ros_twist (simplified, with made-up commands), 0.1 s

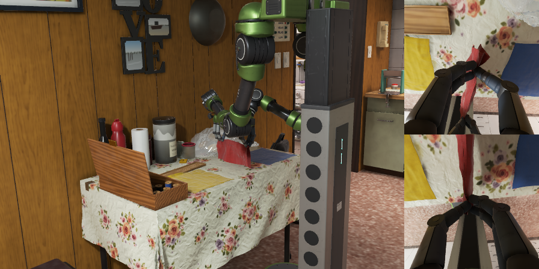R 338 -100 143, 0 0 -100, -11 -99 0, 0, tips 0 -9 144, 12 3 146, -12 3 146. L 518 -120 143, 0 0 -100, -11 -99 0, 0, tips 0 12 144, 12 0 145, -12 -1 145. Base. Camera -782 1545 647, 64 -74 -22, -76 -65 -3

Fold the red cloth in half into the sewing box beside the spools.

right_twist: {linear: {x: 0.000, y: 0.000, z: 0.000}, angular: {x: 0.00, y: 0.00, z: 0.00}}
right_gripper: {position: 0.000}
right_thumb: {thumb_x: 0.000, thumb_y: 0.000, thumb_z: 0.000}
right_index: {index_x: 0.000, index_y: 0.000, index_z: 0.000}
right_middle: {middle_x: 0.000, middle_y: 0.000, middle_z: 0.000}
left_twist: {linear: {x: 0.000, y: 0.000, z: 0.000}, angular: {x: 0.00, y: 0.00, z: 0.00}}
left_gripper: {position: 0.000}
left_thumb: {thumb_x: 0.000, thumb_y: 0.000, thumb_z: 0.000}
left_index: {index_x: 0.000, index_y: 0.000, index_z: 0.000}
left_middle: {middle_x: 0.000, middle_y: 0.000, middle_z: 0.000}
cmd_vel: {linear: {x: 0.000, y: 0.000}, angular: {z: 0.00}}
